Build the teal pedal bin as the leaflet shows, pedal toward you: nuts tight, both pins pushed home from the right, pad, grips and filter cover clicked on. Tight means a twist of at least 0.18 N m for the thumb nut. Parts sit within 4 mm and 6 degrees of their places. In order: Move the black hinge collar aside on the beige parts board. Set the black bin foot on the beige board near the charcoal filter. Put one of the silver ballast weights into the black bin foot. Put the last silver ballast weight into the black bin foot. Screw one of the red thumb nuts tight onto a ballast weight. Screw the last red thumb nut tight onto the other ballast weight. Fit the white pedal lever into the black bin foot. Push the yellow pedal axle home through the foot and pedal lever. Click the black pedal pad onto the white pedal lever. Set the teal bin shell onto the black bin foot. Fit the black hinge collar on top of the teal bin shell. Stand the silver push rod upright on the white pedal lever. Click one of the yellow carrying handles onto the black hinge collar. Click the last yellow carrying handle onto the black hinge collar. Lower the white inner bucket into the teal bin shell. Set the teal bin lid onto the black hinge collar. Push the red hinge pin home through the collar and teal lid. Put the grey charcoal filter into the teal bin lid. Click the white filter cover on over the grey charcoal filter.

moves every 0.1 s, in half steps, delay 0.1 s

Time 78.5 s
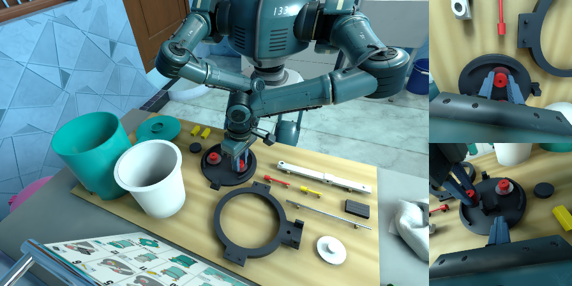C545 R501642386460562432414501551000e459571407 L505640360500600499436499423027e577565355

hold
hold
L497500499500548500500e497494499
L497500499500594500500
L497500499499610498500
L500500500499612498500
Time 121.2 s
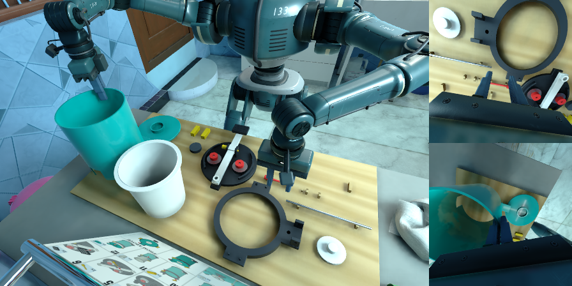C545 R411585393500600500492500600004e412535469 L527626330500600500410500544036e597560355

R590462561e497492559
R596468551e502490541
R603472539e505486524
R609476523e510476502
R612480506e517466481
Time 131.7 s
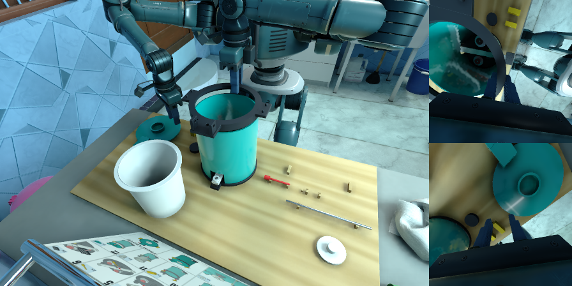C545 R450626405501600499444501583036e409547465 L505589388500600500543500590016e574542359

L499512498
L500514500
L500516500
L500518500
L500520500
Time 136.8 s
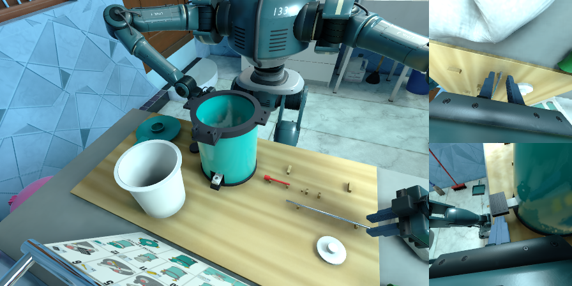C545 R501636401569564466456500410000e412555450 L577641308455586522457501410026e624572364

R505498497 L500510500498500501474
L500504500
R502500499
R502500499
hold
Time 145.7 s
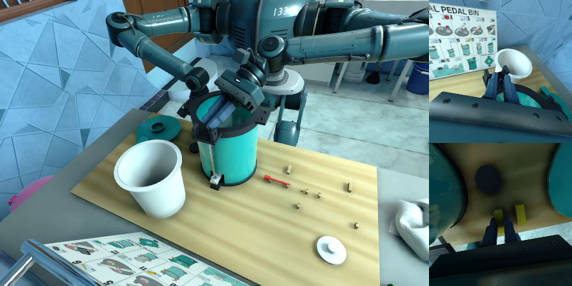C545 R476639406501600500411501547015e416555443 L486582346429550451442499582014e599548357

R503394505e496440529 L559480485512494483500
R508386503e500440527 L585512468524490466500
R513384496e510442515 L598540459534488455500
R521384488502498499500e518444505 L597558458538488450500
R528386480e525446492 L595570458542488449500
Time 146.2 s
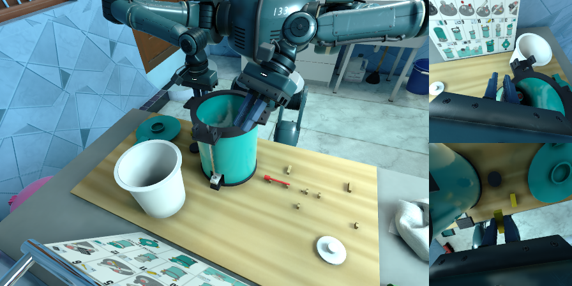C545 R479607405501600500411501546015e417539448 L509587338453580461435499576014e609541361

R535390472e533446482 L594574461543488450500
R543402461500498500500 L591574463543486450500
R552418446 L591576463544486452500
R559444429 L579566466535490463500
R567468414500498500500 L561550470522494476500
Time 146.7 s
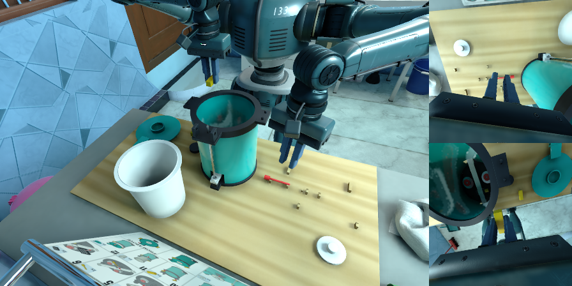C545 R492583393501600500410501544015e431527438 L534606328495600496427499568014e605546359

R572486405 L539532479510498489500
R573496403 L515514490
R574504404498498501500 L504502498
R574512404
R566518415
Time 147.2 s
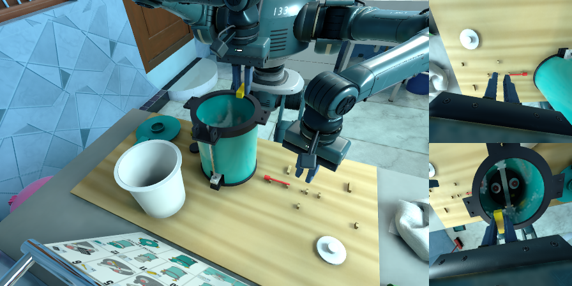C545 R513582367501600501410500543015e456529417 L539611325500600500426500567014e605548358

R550520434
R531514458
R511506481
hold
hold
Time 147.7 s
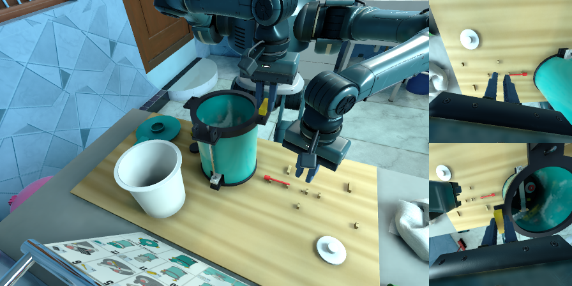C545 R521584358501600501410501543015e467532412 L539610325500600500426500567014e605548358

hold
R501510502500498500500
R501518502
R501520502
R500518500
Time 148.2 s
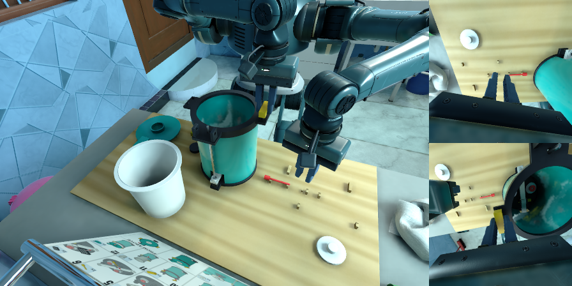C545 R521588358501600501409501542015e467534411 L539610325500600500426500567014e605548358

R500512500
R500508500
hold
hold
R500502500500500500516
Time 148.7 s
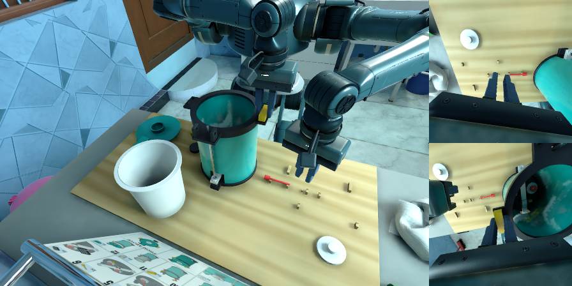C545 R521589358501600500409501542015e466534411 L539610325500600500426500567014e605548358

hold
hold
hold
R500496500
R498480501
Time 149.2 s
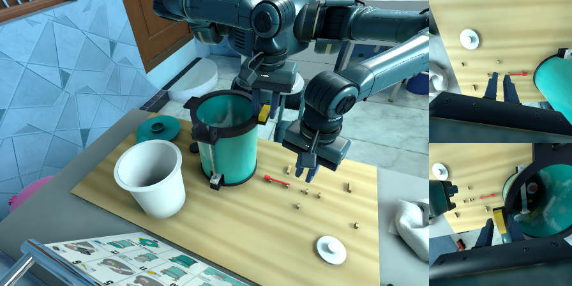C545 R521589358501600500409501542031e466534411 L539610325500600500426500567014e605548358

R498460505 L498496501500498500517
R488452526 L494478514500496500500
R477458553500500500505 L487454528500494500512
R465476584e433464546 L478426546500488500500
R457498605 L472408562500480500500
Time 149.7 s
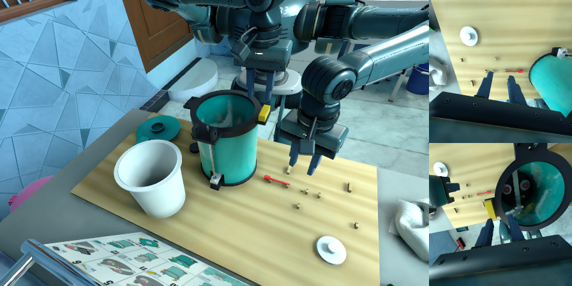C545 R516579369501600500409501542036e457527418 L536601331500600500422500563032e605544359

R454516611 L469406568499476498500
R452528612502502499500 L465412570499476498500e477444516
R448540605 L458436574500478500500
R445552598 L452464576502482499500
R437570577 L456492566502488499500
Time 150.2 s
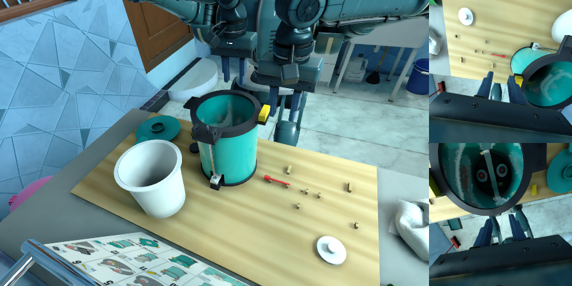C545 R502588398501600499410501543036e435526434 L525581351501600499411501545032e598531363

R431584555 L464510549501492502500
R429592537 L479512526501496502500
R430598525 L493506508
R434600519e457552534
R434602516e465552533
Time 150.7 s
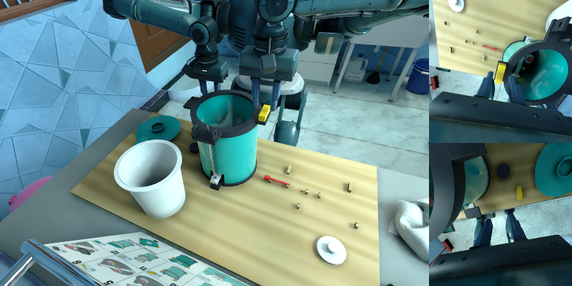C545 R482614408501600500410501543036e418540445 L520583358500600500409500542032e594530363

R433602512500502500500e466556536
R436598511
R448580507
R461558506
R479530503
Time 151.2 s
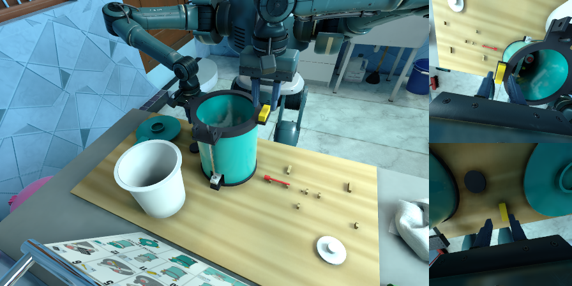C545 R467638410501600500410501544036e411554453 L520583358500600500409500542032e594530363

hold
hold
hold
hold
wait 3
R499510494500504500500 L501510502
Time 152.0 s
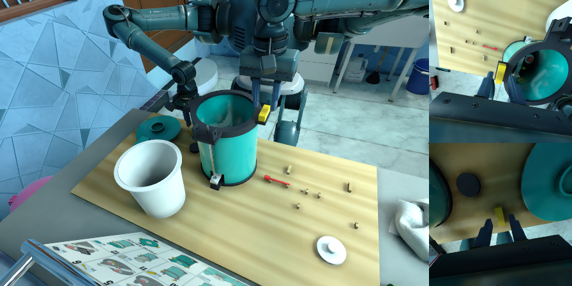C545 R466639410501600500410501544036e411555454 L520583358500600500409500542032e594530363

R497520490500506500500 L501520502
R497526495 L500524500
R499526498500502500500 L500522500
R500520500 L500516500
R501512502 L500512500
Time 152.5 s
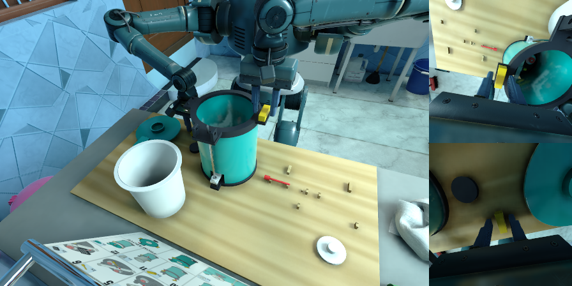C545 R466645409501600500412501547036e411558451 L520588358500600500409500542032e595533362

R500504500 L500506500
hold
R500500500500500500464 L500500500500500500468
hold
hold
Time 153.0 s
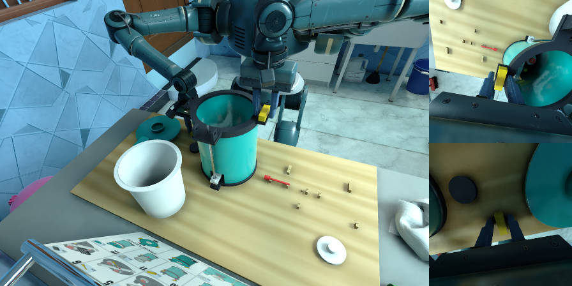C545 R466645409501600500412501547023e411558451 L520589358500600500409500542018e595533361

hold
hold
hold
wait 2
R500480500
R499456498e500472509
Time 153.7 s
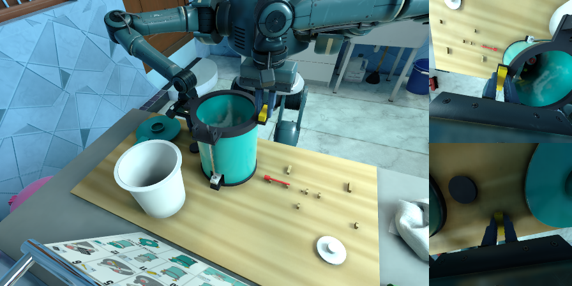C545 R466644409501600500412501547015e411557452 L520589358500600500409500542015e595533361

R501424493e502456513
R503400488e503450516
R503388483500498500500e509450514
R502382477e511448510
R503382470502498499500e516448501
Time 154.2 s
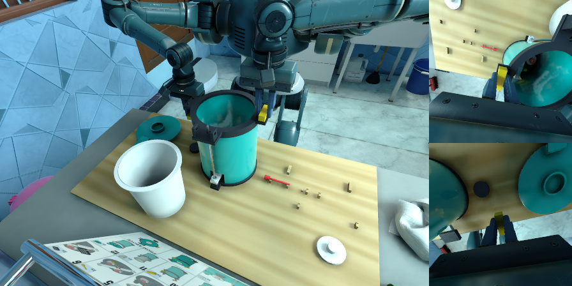C545 R466617405501600499411501546015e412544456 L520589358500600500409500542015e595533361

R507384463500496500500
R509386458
R510392451500498500500
R515414435
R521442423500498500500
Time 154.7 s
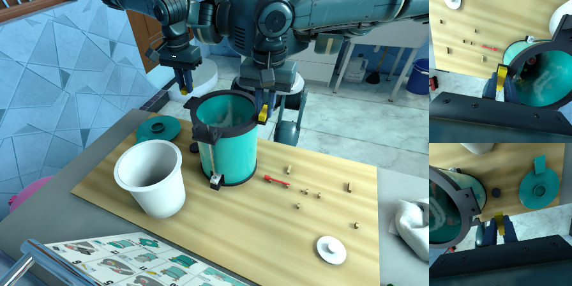C545 R469587392502600500410502544015e420532450 L520589358500600500409500542015e595533361

R521476428
R516502441
R509508467
hold
R499502498
